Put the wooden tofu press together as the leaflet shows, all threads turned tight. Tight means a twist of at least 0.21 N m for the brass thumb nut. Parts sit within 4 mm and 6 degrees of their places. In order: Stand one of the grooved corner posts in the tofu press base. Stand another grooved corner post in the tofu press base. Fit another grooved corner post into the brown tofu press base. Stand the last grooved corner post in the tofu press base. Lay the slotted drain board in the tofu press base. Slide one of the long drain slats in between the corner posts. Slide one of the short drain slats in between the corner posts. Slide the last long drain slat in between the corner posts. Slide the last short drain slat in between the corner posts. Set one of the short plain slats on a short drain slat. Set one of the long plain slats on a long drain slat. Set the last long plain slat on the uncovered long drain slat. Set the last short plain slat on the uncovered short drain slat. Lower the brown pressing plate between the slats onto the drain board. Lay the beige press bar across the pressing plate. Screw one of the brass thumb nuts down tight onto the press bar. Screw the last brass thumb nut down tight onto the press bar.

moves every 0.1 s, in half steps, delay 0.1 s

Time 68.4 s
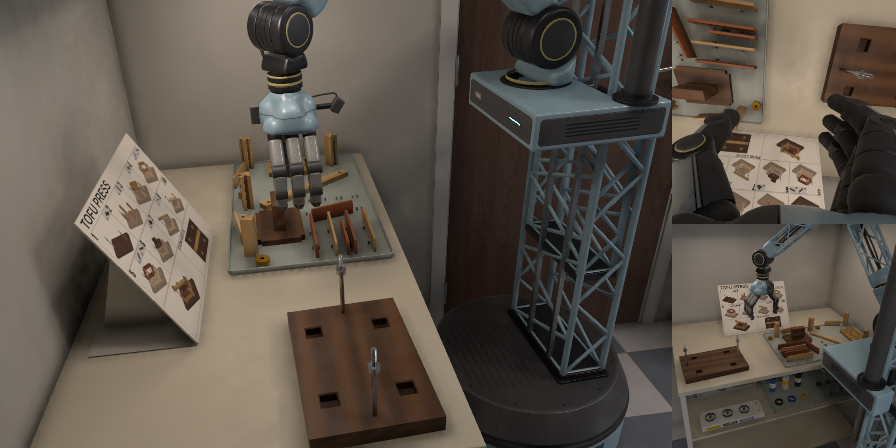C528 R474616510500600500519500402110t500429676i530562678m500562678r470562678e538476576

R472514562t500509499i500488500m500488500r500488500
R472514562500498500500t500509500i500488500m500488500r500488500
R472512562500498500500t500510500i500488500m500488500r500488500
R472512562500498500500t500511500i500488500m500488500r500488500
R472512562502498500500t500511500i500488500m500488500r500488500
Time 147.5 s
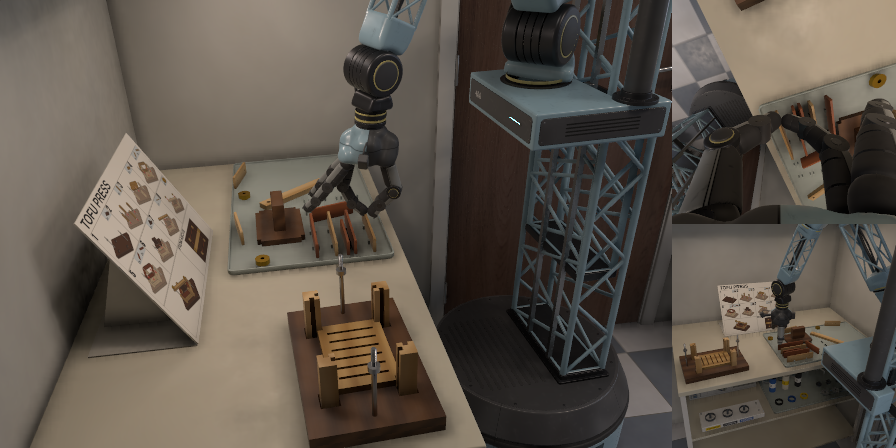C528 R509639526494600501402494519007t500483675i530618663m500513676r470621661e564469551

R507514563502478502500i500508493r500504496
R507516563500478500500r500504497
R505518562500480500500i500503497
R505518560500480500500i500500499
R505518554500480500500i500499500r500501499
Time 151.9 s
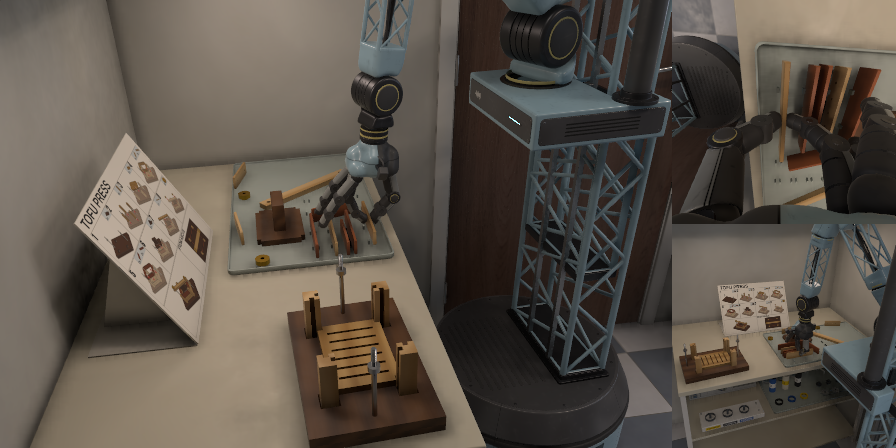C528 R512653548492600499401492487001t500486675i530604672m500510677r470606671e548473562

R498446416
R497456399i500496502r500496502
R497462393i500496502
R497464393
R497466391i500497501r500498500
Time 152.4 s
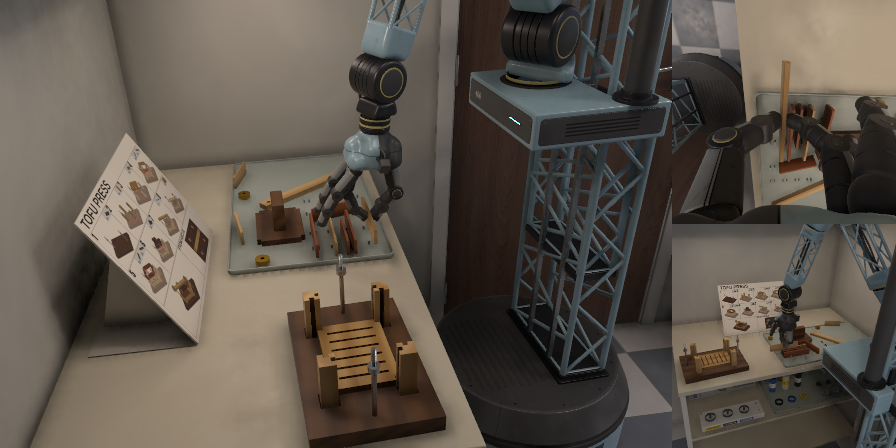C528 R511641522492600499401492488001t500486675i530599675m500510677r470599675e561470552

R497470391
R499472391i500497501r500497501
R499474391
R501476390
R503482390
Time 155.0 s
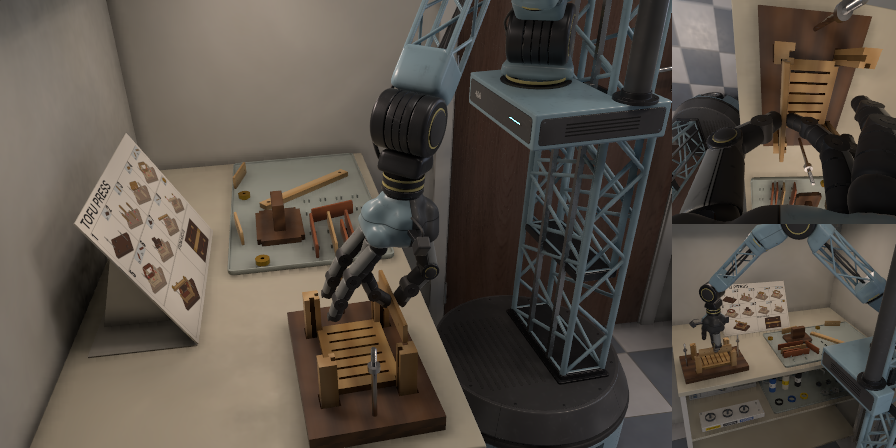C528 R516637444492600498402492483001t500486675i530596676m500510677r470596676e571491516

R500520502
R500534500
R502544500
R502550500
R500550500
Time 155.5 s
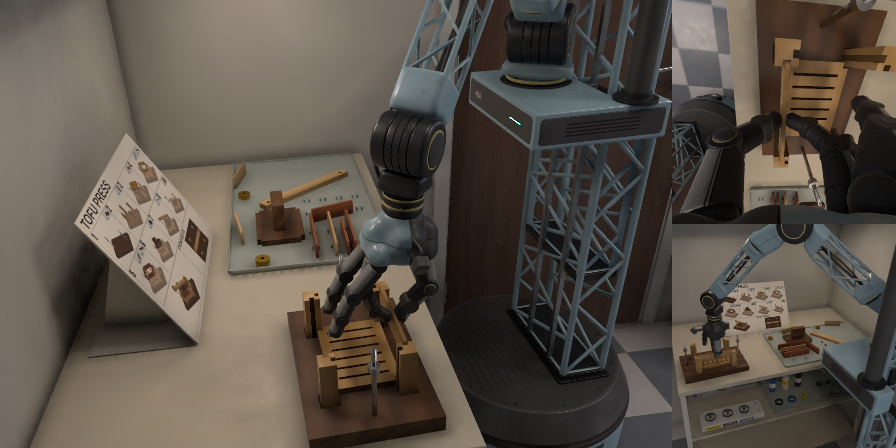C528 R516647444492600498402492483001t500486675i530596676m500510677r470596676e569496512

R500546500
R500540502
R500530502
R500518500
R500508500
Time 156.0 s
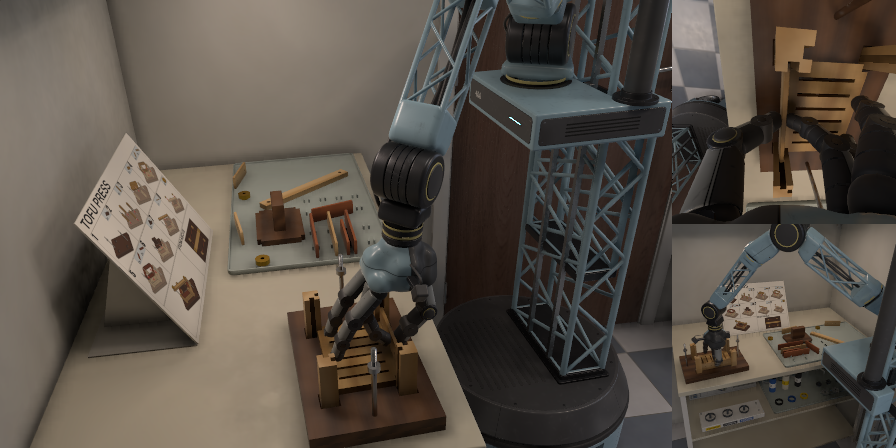C528 R515656444492600498402492483001t500486674i530596676m500510677r470596676e567502509

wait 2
R500502500t500508497m500487495r500499500
R500500502t500499500m500499500r500499500
Rm500501500r500501500
Rr500501500
Rt500499500
R500500500m500500499
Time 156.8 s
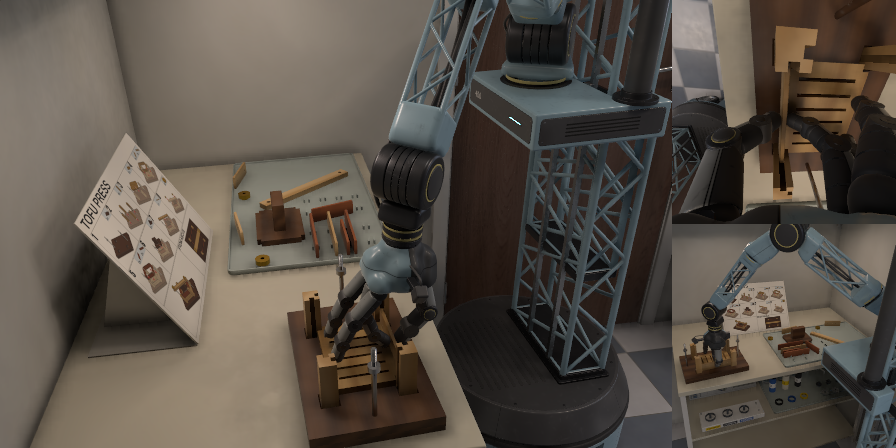C528 R515657444492600498402492483005t500485675i530596676m500513677r470596676e567502509

Rt500497500m500502500
Rm500502500
R500498500m500502500
R500488500i500512494m500503500r500512494
R500476502t500499501i500517491r500517490
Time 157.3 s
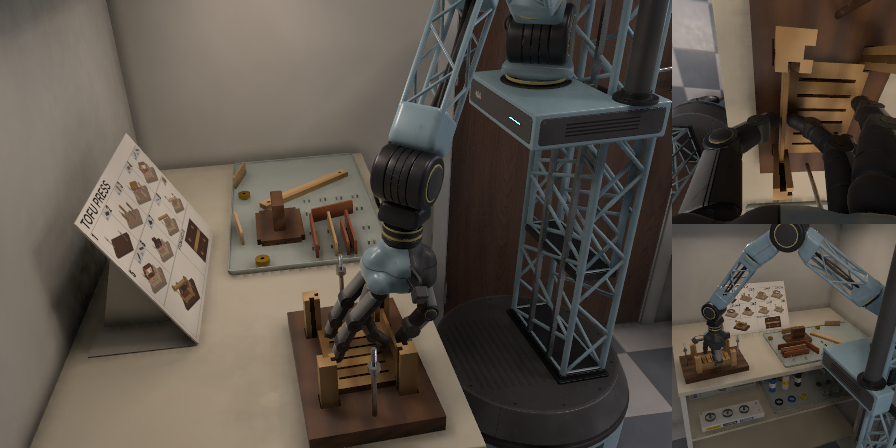C528 R515656444492600498402492483010t500482675i530598675m500515677r470598675e567501509

R500454510t500499501i500517490m500503501r500516490
R498436520i500515490r500515489
R493426543500498500500i500511491r500513490
R486428566t500499500i500510492
R479438586502498500500r500506495
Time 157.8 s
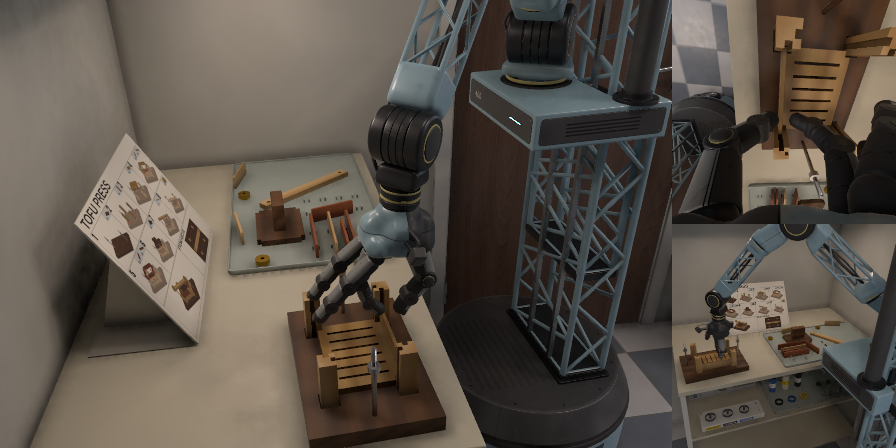C528 R514640452492600497402491482014t500481676i530621660m500517678r470621660e569488519

R475450595502496498500i500504497
R471462598r500502498
R462468598500498498500
R458476597502498500500i500501499
R453484596502498500500
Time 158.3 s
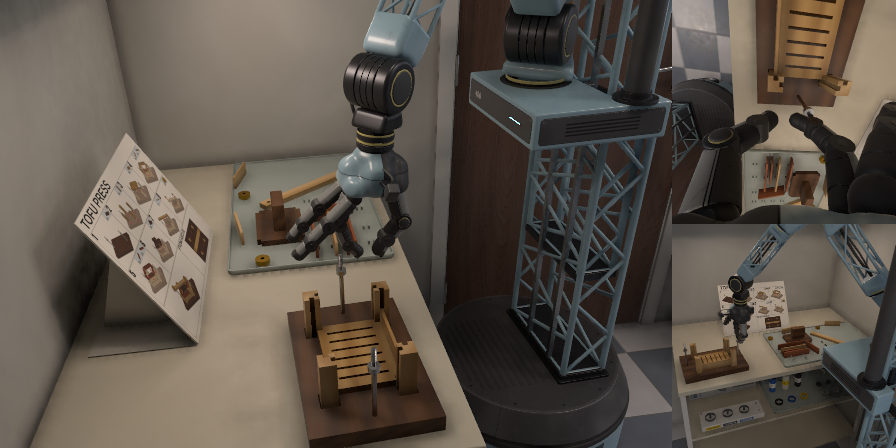C528 R505630478492600497403491479014t500480676i530623658m500517678r470624657e566476536

R447492595
R441496594500498498500i500502498
R439500591
R436502588502498500500
R434504586502498500500
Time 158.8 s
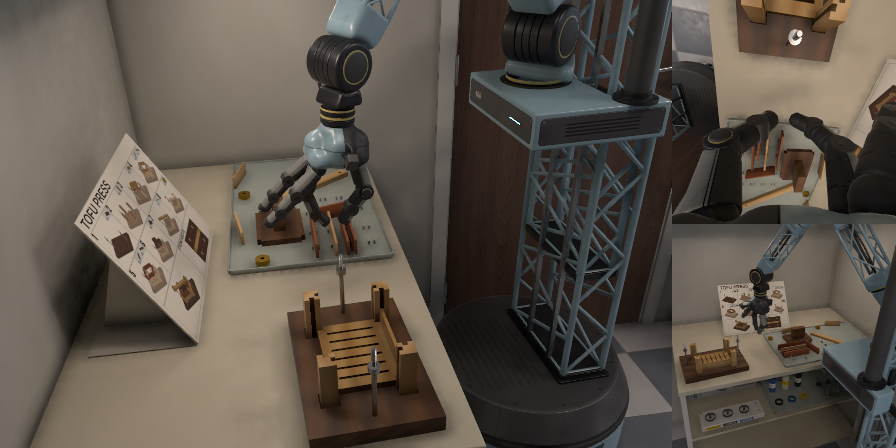C528 R490629503492600498403492478014t500480676i530623659m500517678r470624657e557473550

R434506586500498500500
R432508588500498500500
R432508588
R433508584502498500500
R433508584
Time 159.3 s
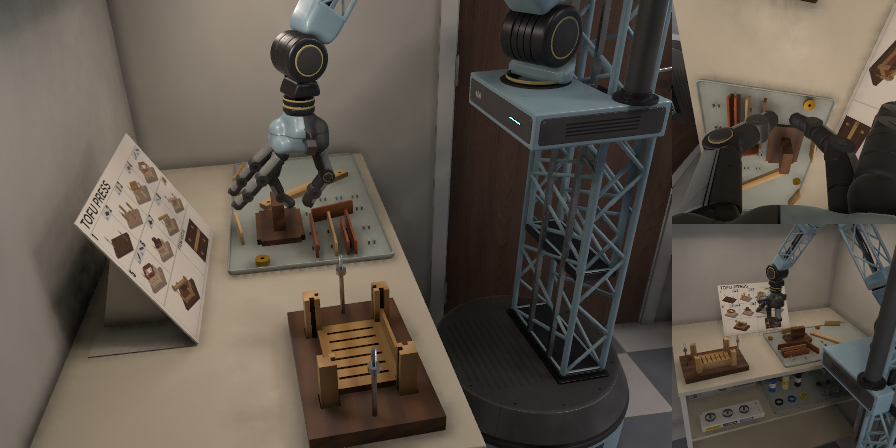C528 R472631526493600498403492476014t500480676i530623659m500517678r470624657e546475561

R433510584500498500500
R432510586500498502500
R432510586
R431508583500498500500
R431510583i500503497
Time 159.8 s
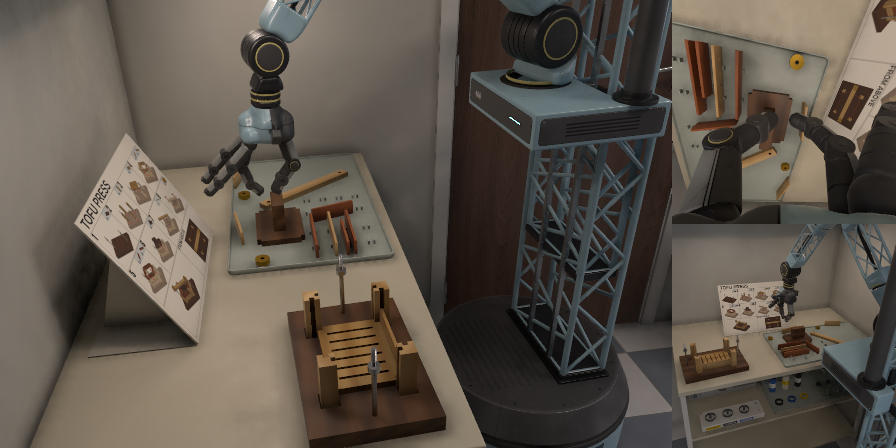C528 R454633548493600498404493474014t500480676i530623659m500517678r470624657e534479573

R433514584
R441514573502498502500
R452514559
R467512538
R483512521
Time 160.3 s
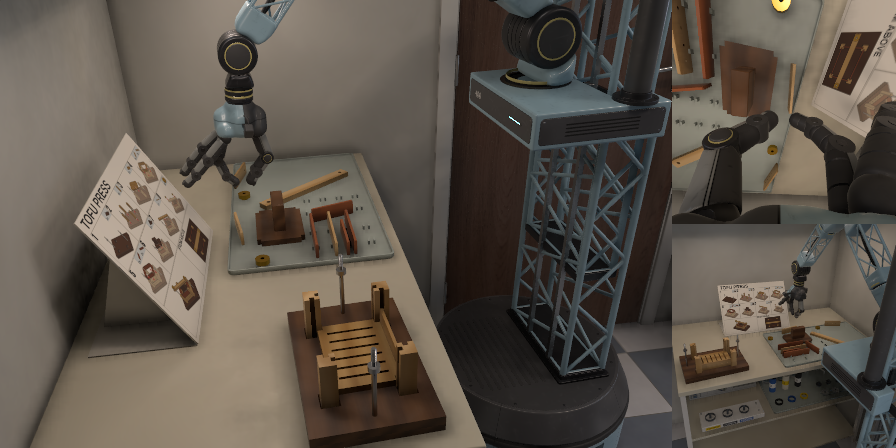C528 R440637565493600498404492472014t500480676i530622659m500517678r470624657e525486582

R494508509
hold
hold
R500500500
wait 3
Ri500497502r500492507
Ri500490508r500490508
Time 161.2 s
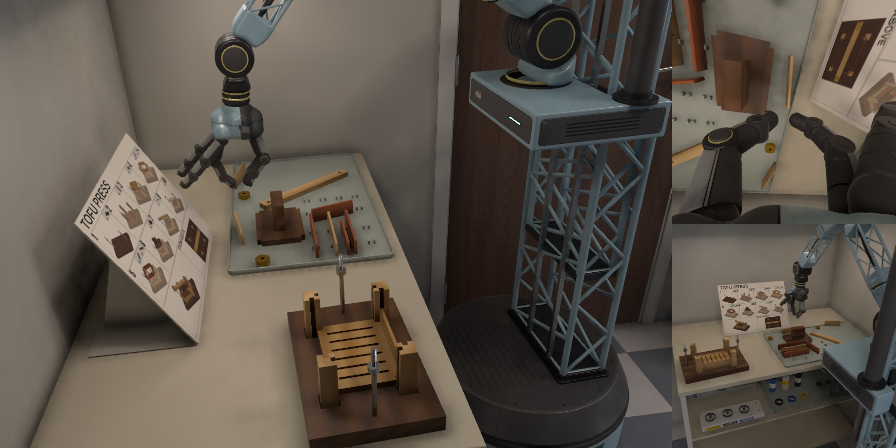C528 R439638567492600498404492472014t500480676i530621660m500517678r470623658e524487583

Ri500493506r500490508
Ri500490508r500489508
Ri500489507r500489507
Ri500489507r500489507
Ri500489506r500489506
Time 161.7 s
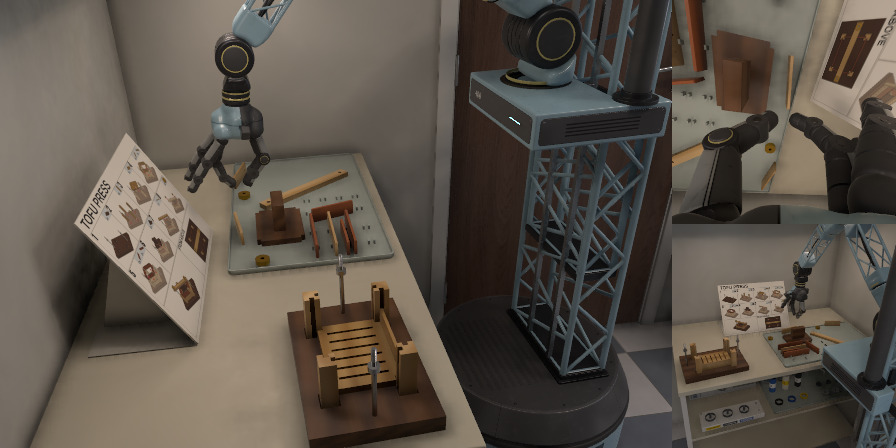C528 R439638567492600498404492472014t500480676i530604673m500517678r470606670e524487583

Ri500488506r500488506
Ri500488506r500488506
Ri500488505r500488505
Ri500488505r500488505
Ri500488504r500488504
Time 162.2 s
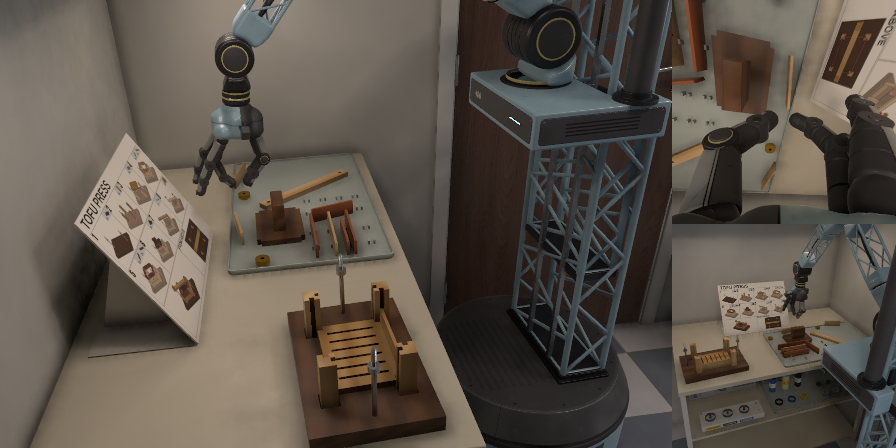C528 R439638567492600498404492472014t500480676i530586681m500517678r470589678e524487583

R500502500i500488504r500488504
R500510500i500487504r500488504
R498520500i500487503r500488503
R496532499i500487503r500487503
R494538499i500487502r500487502
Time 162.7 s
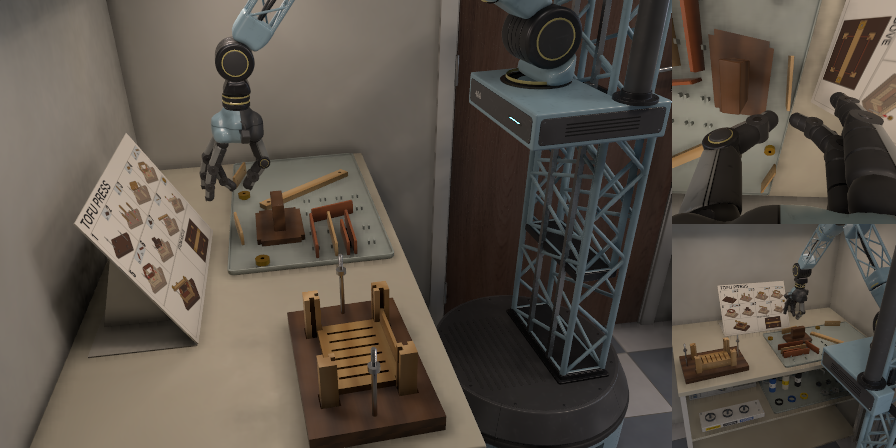C528 R439642567492600498404492472014t500480676i530568687m500517678r470571684e522489582

R496532499500498500500i500489502r500487502
R498522500i500492501r500487501
R500510500i500494500r500487501
R500504500i500496500r500487501
R500502500i500496500r500487500
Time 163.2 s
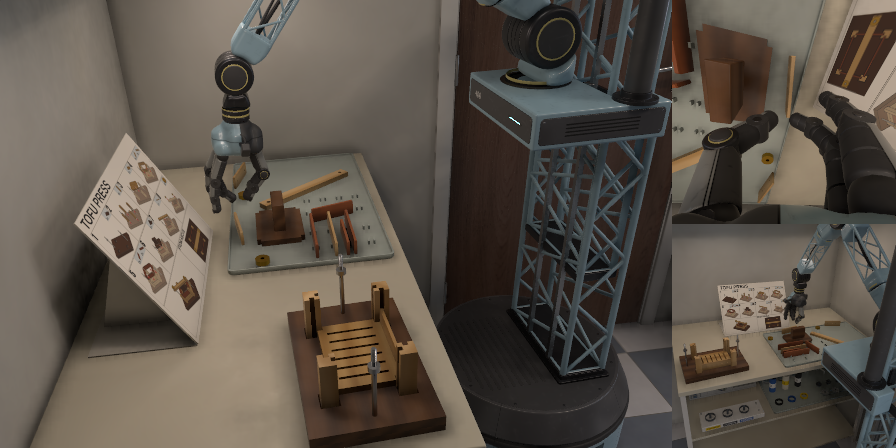C528 R438648566492600498404492472014t500480676i530555688m500517678r470552686e519492582

R500502500i500496500r500488500
Rr500491499
Ri500497499r500493499
Ri500497499r500495499
Ri500497499r500495499
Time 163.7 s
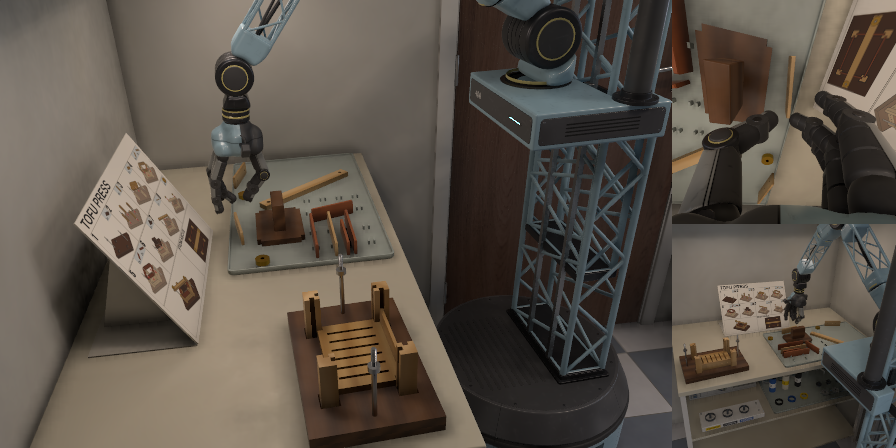C528 R438648566492600498404492472014t500480676i530550687m500517678r470538685e519493582

R500502500i500495499r500496499
R494508499i500495499r500497499
R488518497i500495499r500497499
R484530497498502500500i500495499r500497498
R485540495i500495499
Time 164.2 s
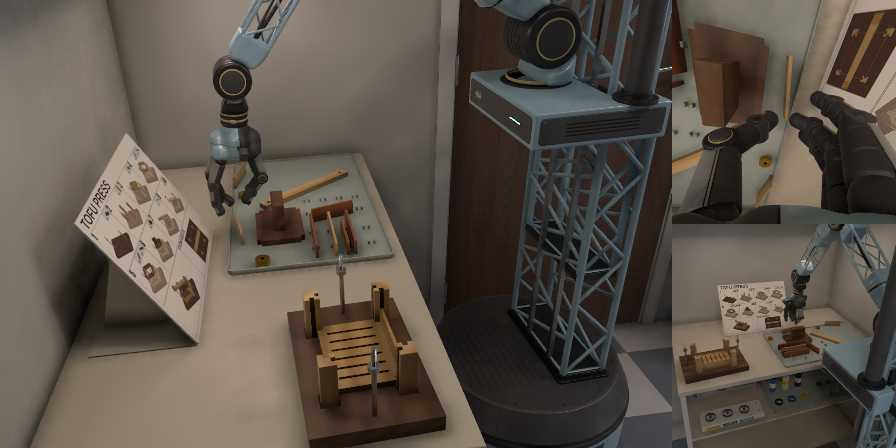C528 R436652566493600498404492472014t500480676i530543686m500517678r470533683e516496582

R490542498i500495499r500497498
R496542499i500496499r500496498
R500532500i500496499r500496498
R500522500i500496499r500496498
R500510500i500496499r500496498
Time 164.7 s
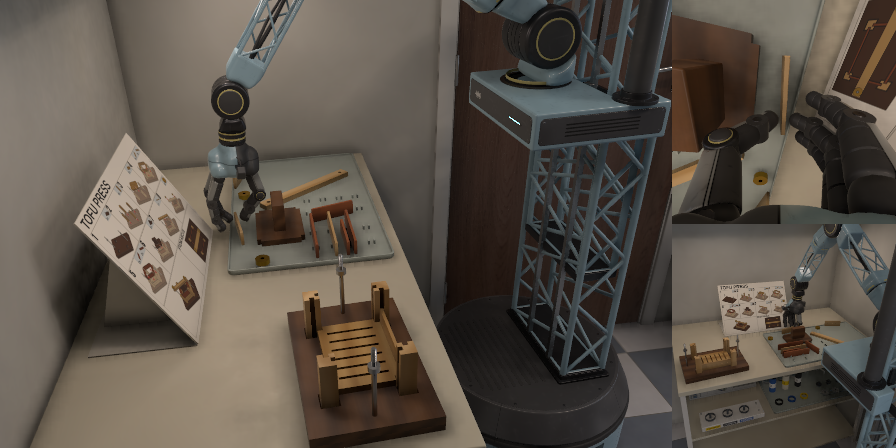C528 R434661565493600497404492473014t500480676i530537684m500517678r470528680e512502581

Ri500497499
Ri500497498r500498499
hold
Rt500509499i500497498m500492498
Ri500497498m500490497
Ri500496498m500490497
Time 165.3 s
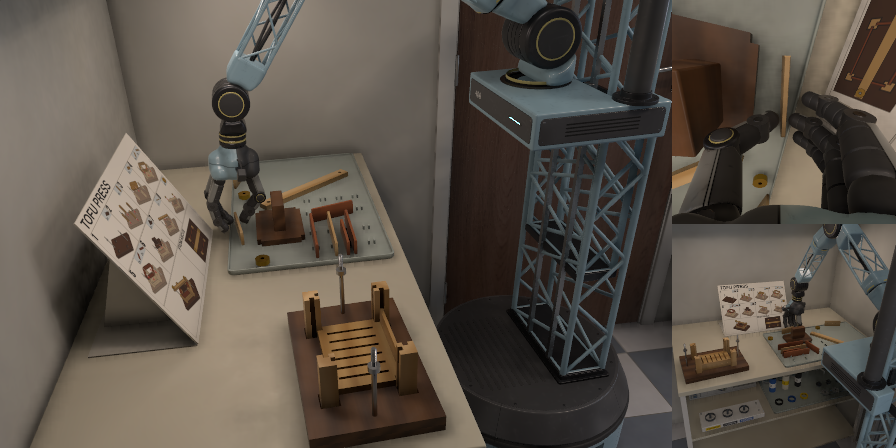C528 R434661565493600497404492473005t500485675i530531681m500513677r470525678e512503581

Rt500506499i500496498m500490496
Rt500509498i500496498m500489495
Rt500512497i500496498
Rt500513497
Rt500514496
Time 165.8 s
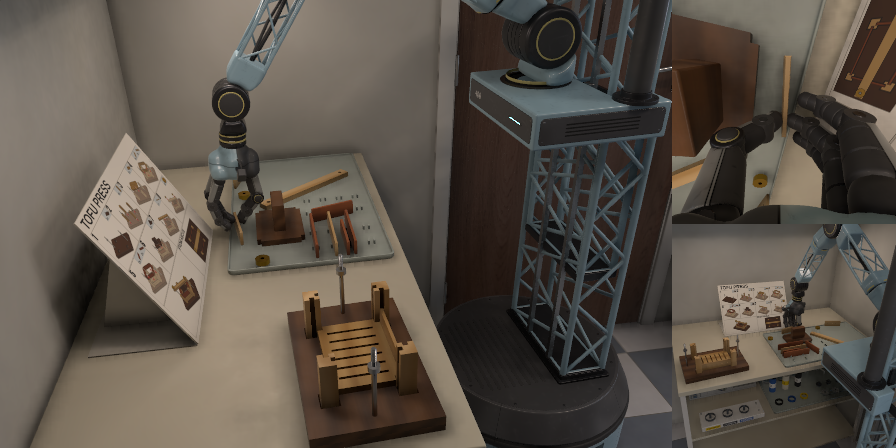C528 R434661565493600497404492473002t500488676i530525679m500513677r470525678e512503581

Rt500513495m500489495
Rt500512494m500489496
hold
hold
R500490500
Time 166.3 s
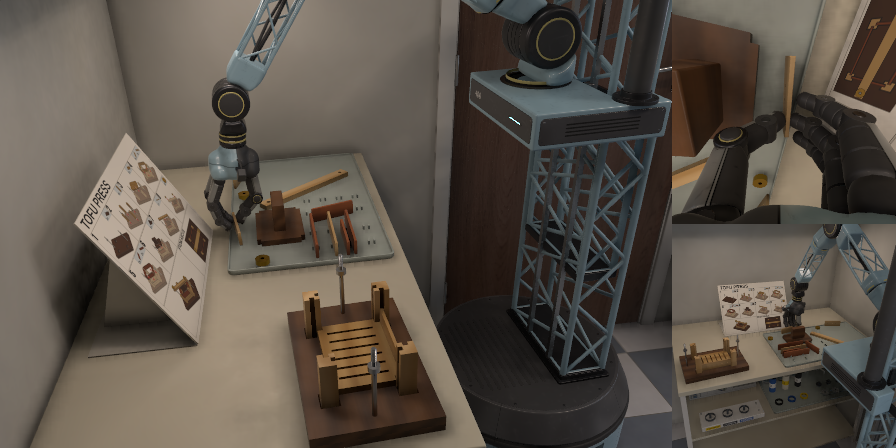C528 R434661565493600497404492473002t500491675i530525678m500516678r470525678e512503581

R500478498
R504466489500498500500
R509460475500494500500
R519462451500488500500
R528468428500482498500
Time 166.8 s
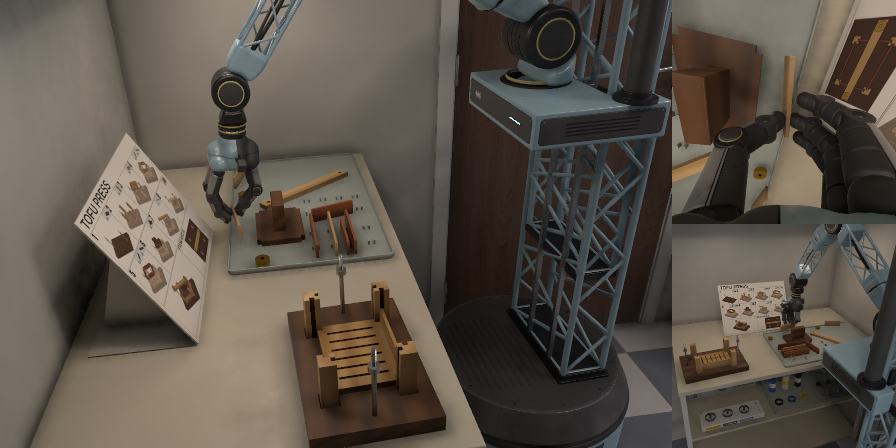C528 R436653560492600497406492468002t500491675i530525678m500516678r470525678e516497579

R534472411500480498500
R535476403500478498500
R536478401500476500500
R536478401500476500500
R538478402500478498500
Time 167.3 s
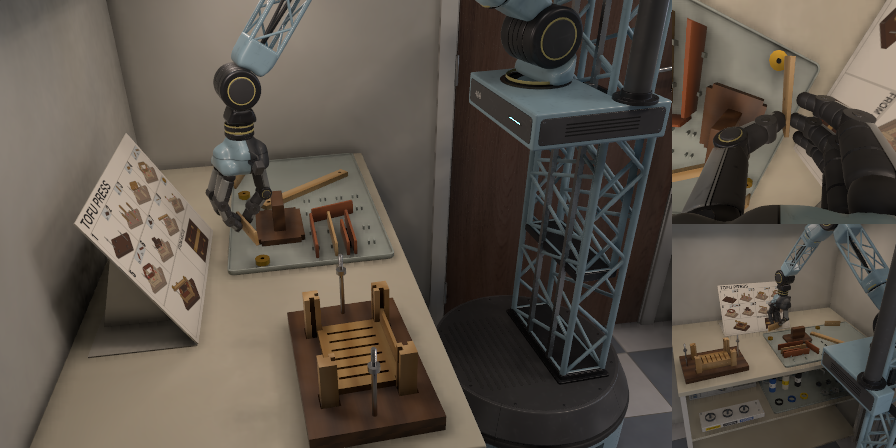C528 R446647535494600496414493449002t500491675i530525678m500516678r470525678e522493569

R538480402500478498500
R538480402500476500500
R538480402500476500500
R538480402500476498500
R538482402500476498500
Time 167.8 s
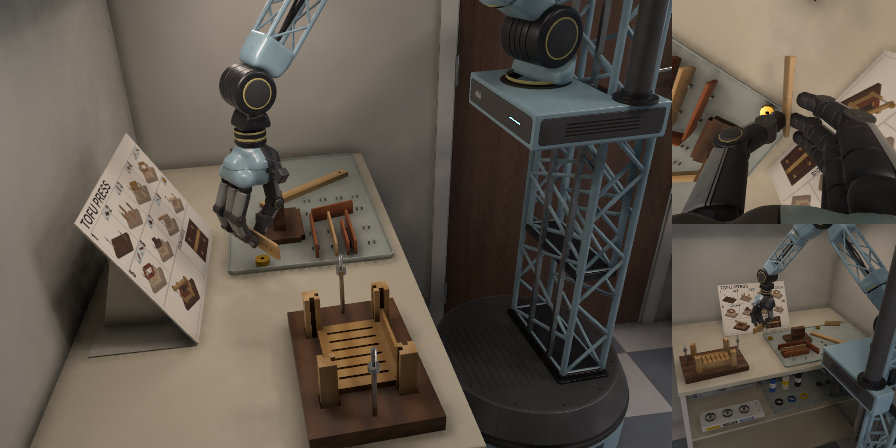C528 R456642508496600496427494432002t500491675i530525678m500516678r470525678e528492558

R540480402498474500500
R543480405498472500500
R545480407500468500500e521504461
R548482408500464498500
R556480410500456498500
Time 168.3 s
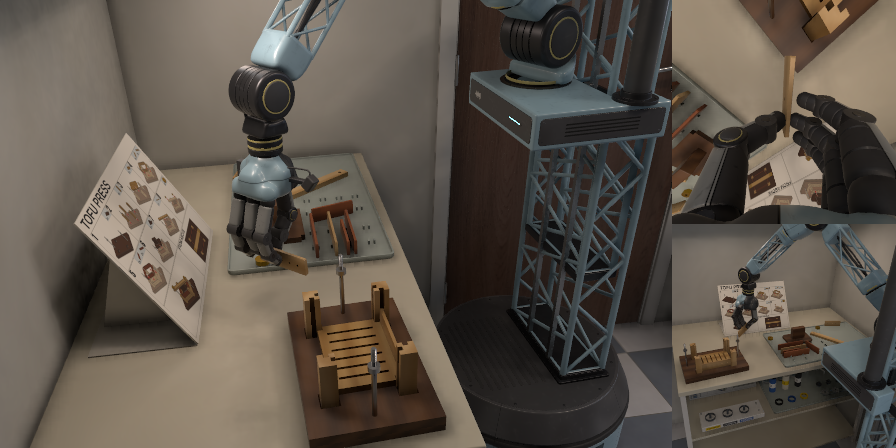C528 R467636483498600495449494414002t500491675i530525678m500516678r470525678e533493548

R562480419500450500500
R569484429500442500500
R573486438500438500500
R565492453500442500500
R555498465500450500500
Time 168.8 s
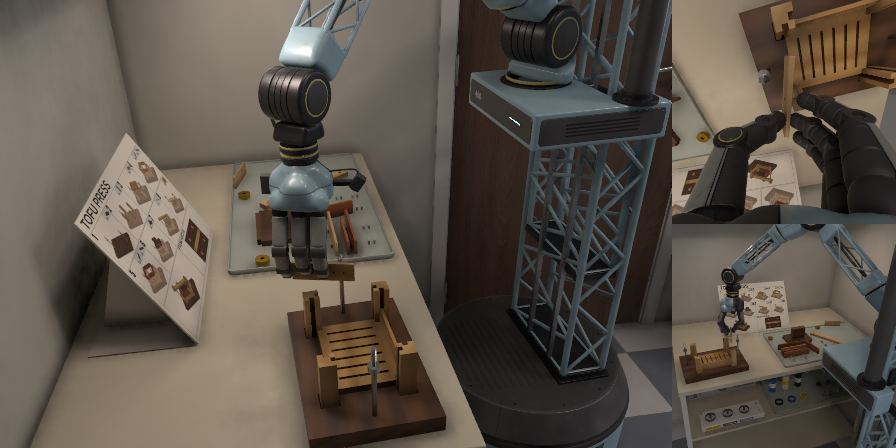C528 R485633465500600495498495400002t500491675i530525678m500516678r470525678e536492544

R538506477498466498500
R521510490498482498500
R509508498
R502504500500498500500
R500502500
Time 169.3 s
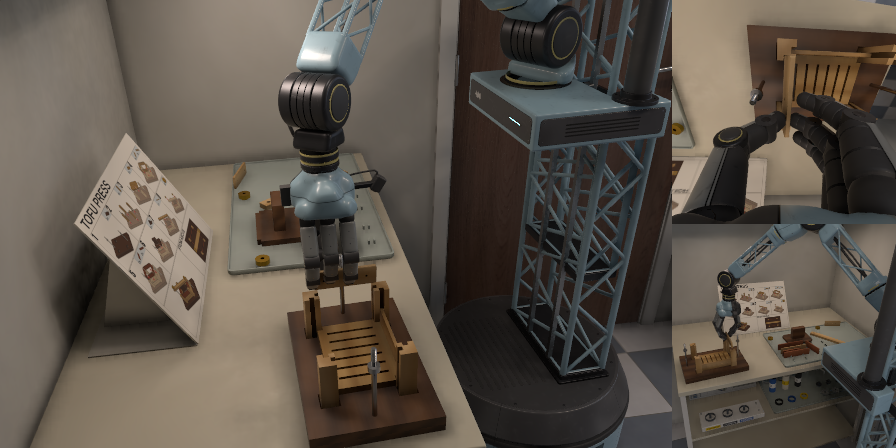C528 R491634461502600495516495401002t500491675i530525678m500516678r470525678e536493543

hold
hold
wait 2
Rt500497499i500508501r500508500
Rt500495499i500512502r500512502
Rt500495498i500512502r500512502
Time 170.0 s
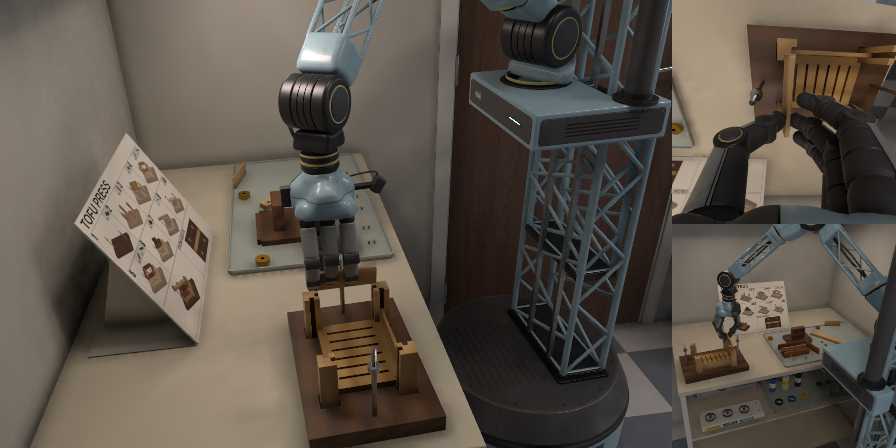C528 R490634461502600495516495401003t500488676i530528679m500514677r470528679e536493543

Rt500499497i500512502r500512502
Rt500505497i500512501m500492496r500512501
Rt500511497i500512501m500492496r500512501
Rt500509500i500512501m500492496r500512500
Rt500509500i500512500m500491496r500512500
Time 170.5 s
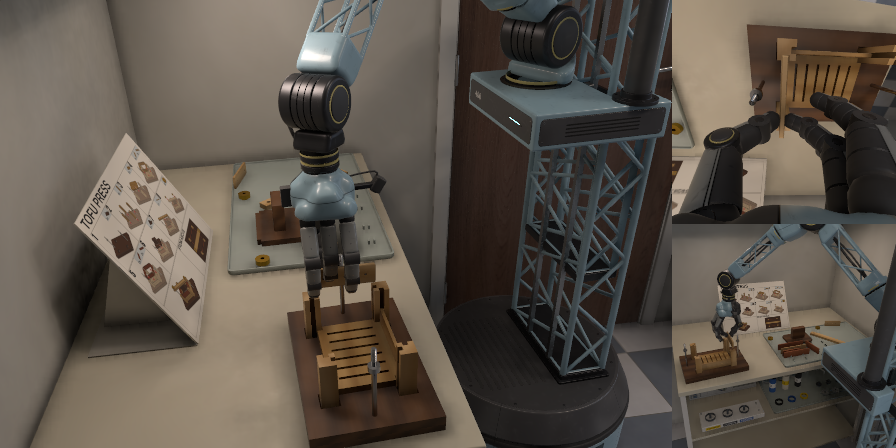C528 R490634461502600495516495401002t500485675i530546681m500510676r470547681e536493543

Rt500509500i500512500r500512500
Rt500509500i500512499m500489495r500512499
Rt500511498i500512499r500512499
hold
R500500500502500500500
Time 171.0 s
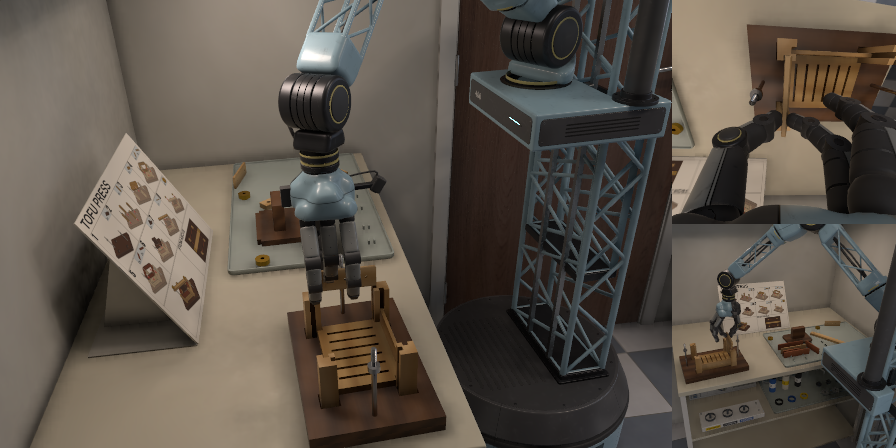C528 R490634461502600495516495401002t500488678i530564681m500513677r470564681e536493543

R500502498506498499500
R501502496511498498500
R501504494513500499500
R501502496511500498500
R500502498508498500500
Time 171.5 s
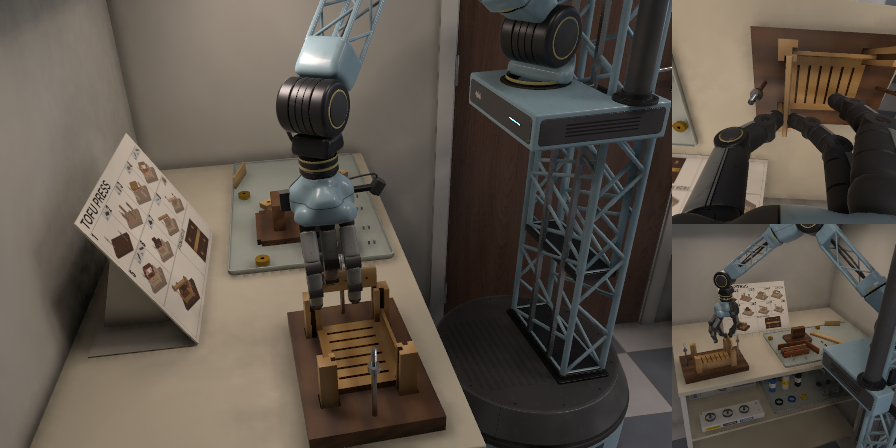C528 R491635461503600502516502401002t500488678i530567681m500514677r470567680e536497538

hold
R500500498502500500500
hold
hold
hold
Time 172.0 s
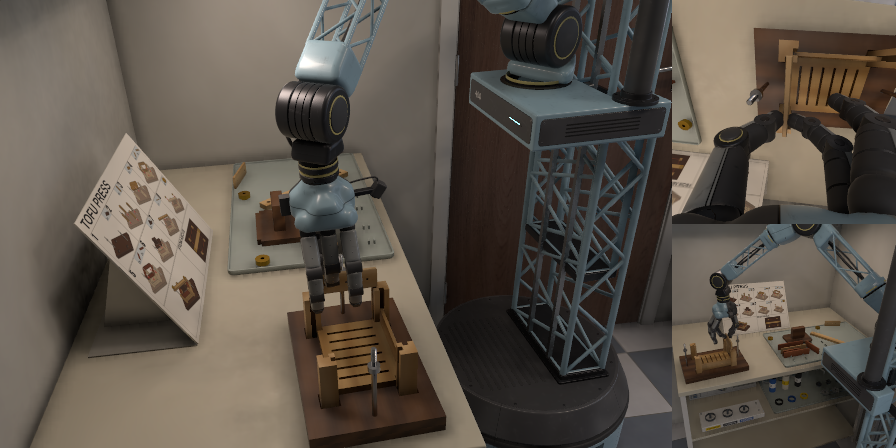C528 R491635460503600505517505402002t500488678i530567681m500514677r470567680e536498537

R500500502502500498500
R497502503507500497500
R497506503
R500510502
R500510500
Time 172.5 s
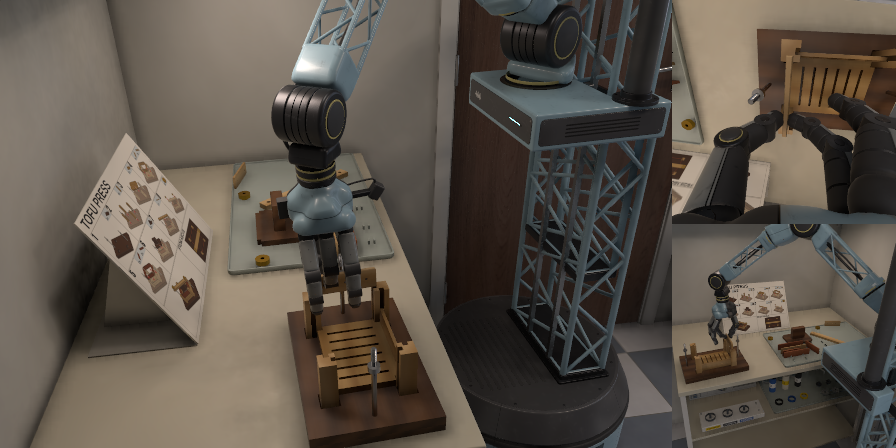C528 R490636461504600508517508402002t500488678i530567681m500514677r470567680e536500536

R500508500
R500504500
hold
R500500500
hold
hold
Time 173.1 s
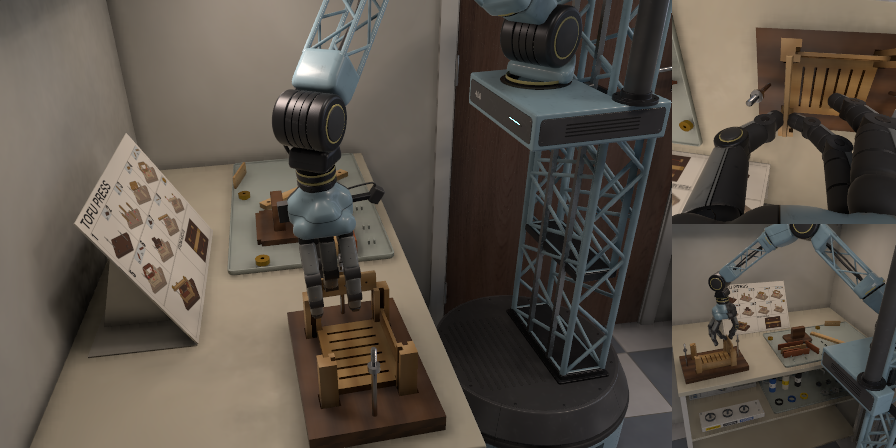C528 R490638461504600508517508402002t500488678i530567681m500514677r470567680e535500535

hold
R500508502
R500518500
R500528500
R500534500498500500500
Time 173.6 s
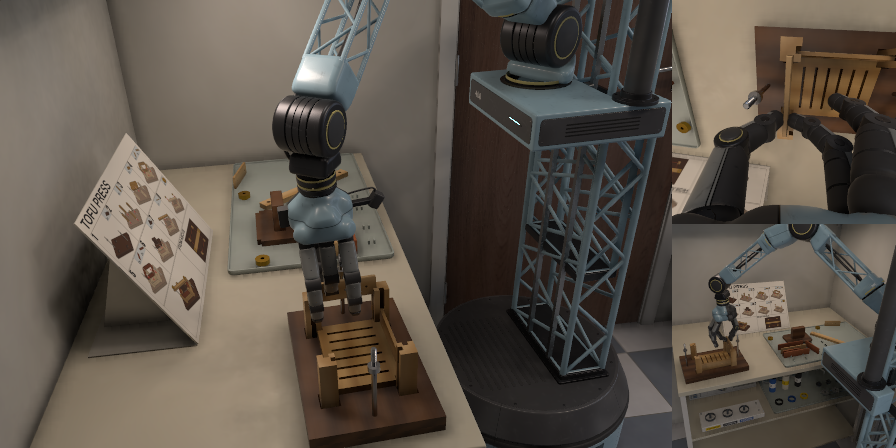C528 R490641461504600508517508402002t500488678i530567681m500514677r470567680e534502534

R502540502494500499500
R502540502490500498500
R500536502488500497500
R500534502490500498500
R500530500
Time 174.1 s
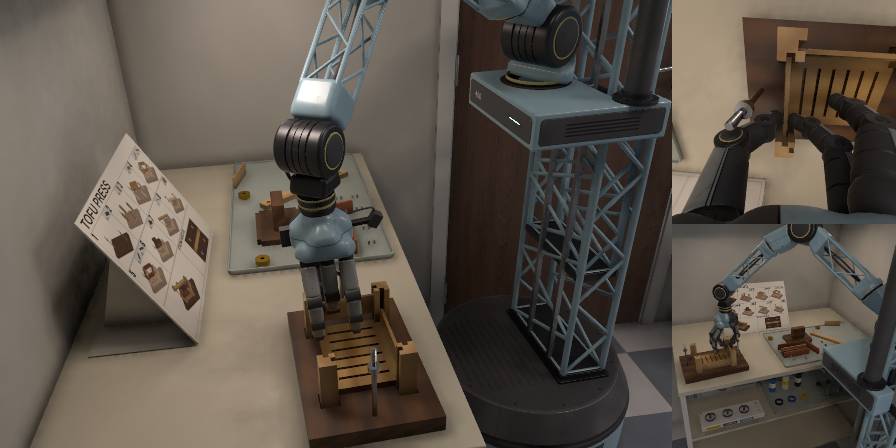C528 R490651461506600501517500401002t500489678i530567681m500514677r470567680e530506536

R500524500
R500518500
R500512500
R500508500
hold
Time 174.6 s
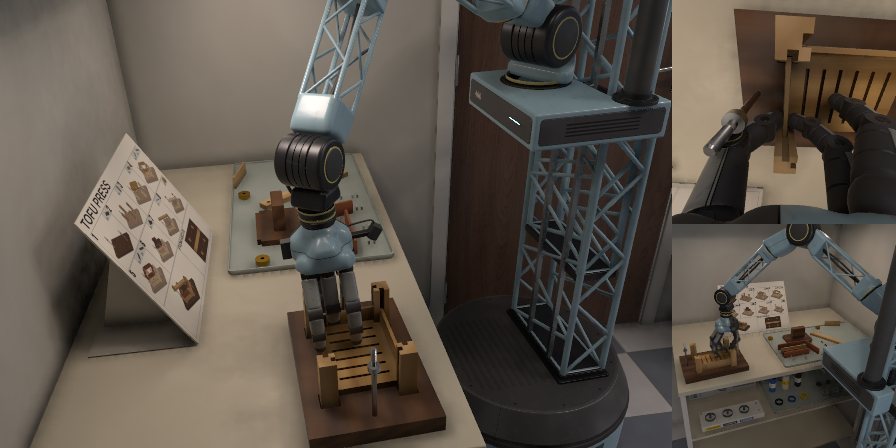C528 R490656461506600501517500401002t500489678i530567681m500514677r470567680e529509535

R500502502
hold
Rt500501498i500509498m500490496r500509498
Rt500500499i500503500m500496499r500503500
R500500500t500499500i500499500m500501500r500499500
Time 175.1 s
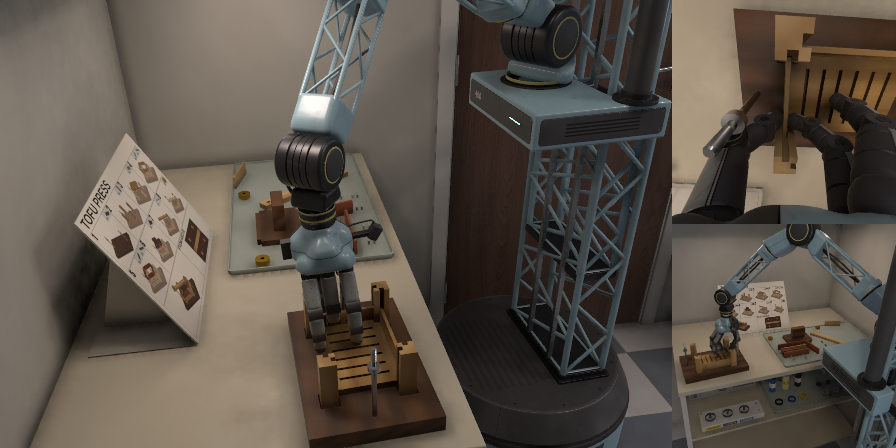C528 R490656461506600501517500401003t500487677i530572680m500513677r470572679e529509535

Ri500495501r500495501
Rm500502500
Rt500499500
Rt500496499i500514498m500504500r500513498
Rt500491498i500535491m500508500r500533493
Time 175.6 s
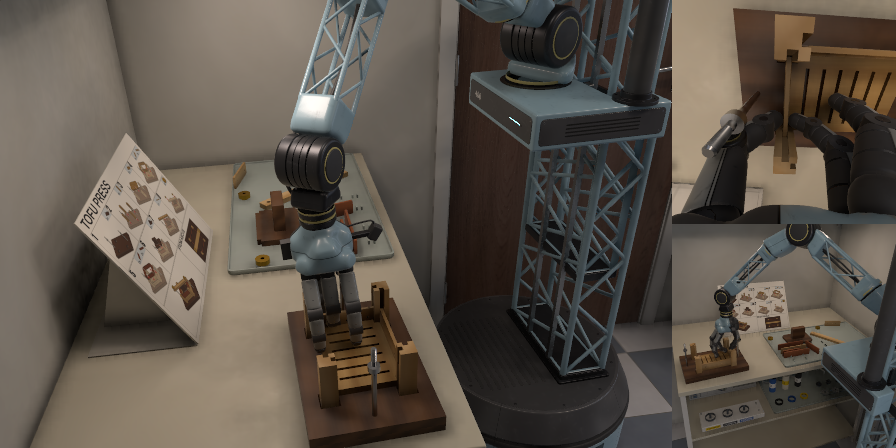C528 R490656461506600501517500401007t500486678i530569681m500516677r470570680e529509535

Rt500493499i500538489m500507501r500536490
Rt500496499i500533486m500503501r500533486
R500496502i500525486r500519489
R500488502i500517488m500498500r500519487
R500476502i500511491m500497500r500513491
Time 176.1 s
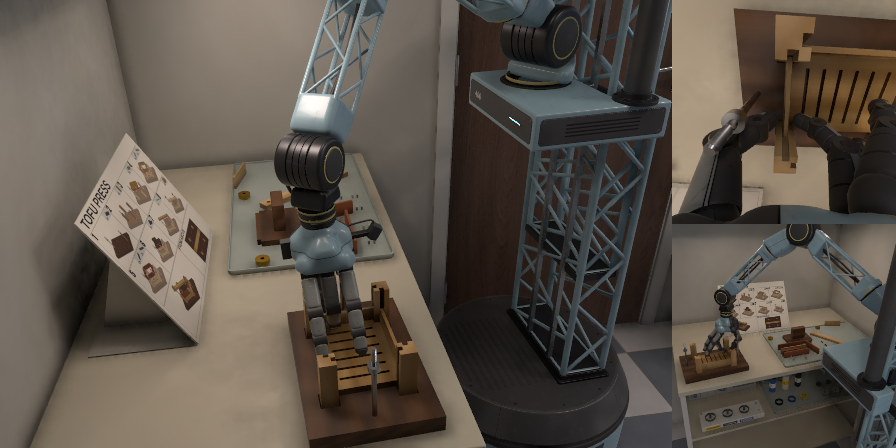C528 R490655461506600501517500401019t500480676i530620661m500522678r470614665e529508535

R497452505498492500500i500505496m500497500r500510493
R494432511498480502500i500503497m500497500r500505496
R486422526500462502500i500503497
R481424539500444500500i500505496
R475434552500434500500i500505496
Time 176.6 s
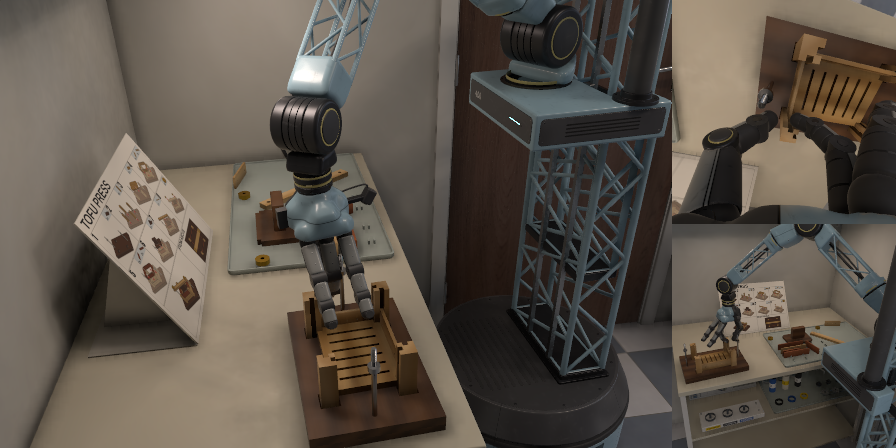C528 R488638466505600501543499409015t500480676i530618663m500518678r470624657e530498545

R476446564498434500500
R485458581498438500500i500504496
R490468596498442498500
R496482605498450498500
R501496609498458498500
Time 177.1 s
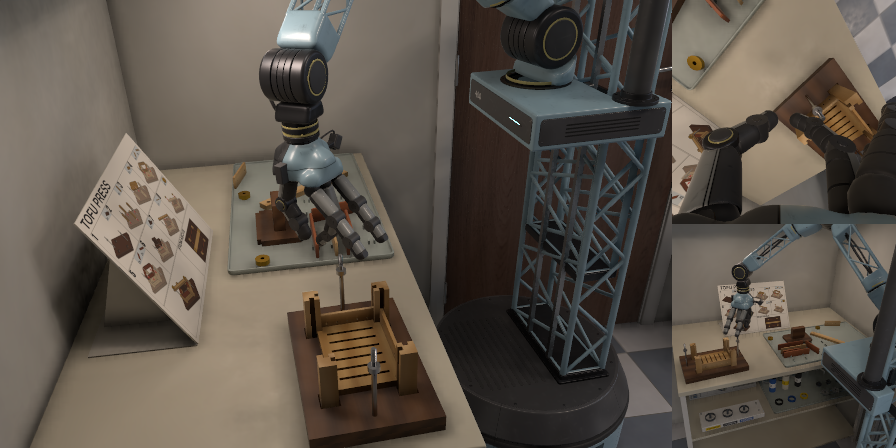C528 R484628488504600501584497446015t500480676i530624657m500518678r470625657e528488566

R507508610498464498500
R507514610498468498500
R507520610498470498500
R507524608498470498500
R508526606498472498500
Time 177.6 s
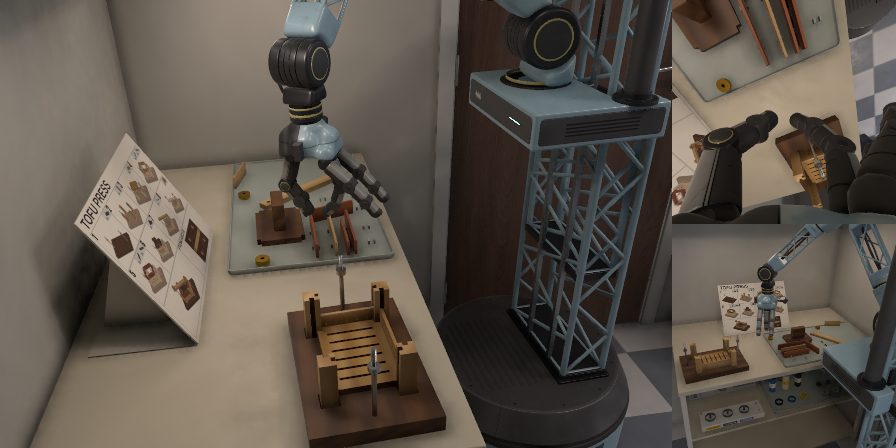C528 R486632517505600501597495475015t500480676i530624657m500518678r470625657e528483587

R508528606498474498500
R508530606498474498500
R510530606498474498500
R508532606498474498500
R509536602500474498500
